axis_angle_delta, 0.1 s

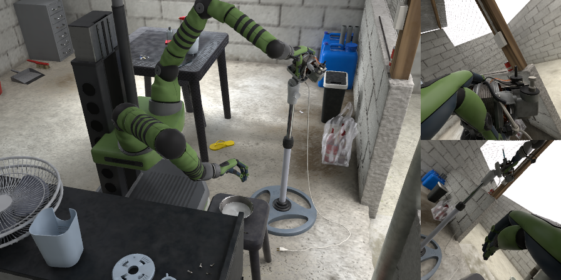R 535 -126 557, 57 28 -77, 52 60 60, 0, tips 15 33 146, 23 42 144, 6 43 143. L 742 261 939, 29 38 -88, -46 -75 -48, 84, tips 15 8 144, 23 -95 144, 6 -86 143. Camera 788 -1491 1712, -23 79 -56, 96 26 -3

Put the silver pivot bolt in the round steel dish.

right position: -0.9 -6.2 0.6; rotation: 0.32 0.41 -0.85 12.5; thumb: 0.1 0.8 0.0; index: -0.2 -0.5 -0.2; middle: 0.0 -0.2 -0.1
left position: 0.0 -0.2 0.4; rotation: -0.74 -0.51 0.43 0.7; gripper: 6.8; thumb: 0.5 -3.3 0.2; index: -0.1 1.5 0.2; middle: 0.0 1.9 -0.5
